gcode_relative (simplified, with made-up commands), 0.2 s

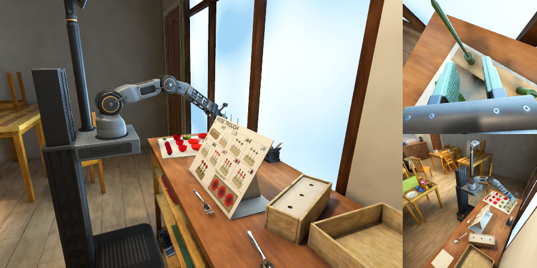R 776 154 111, 65 40 -65, 52 -86 -1, 36. Base. Camera 31 -1220 500, 38 88 -28, 92 -39 0

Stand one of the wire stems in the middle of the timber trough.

G91 G1 X16.1 Y11.9 Z-5.9
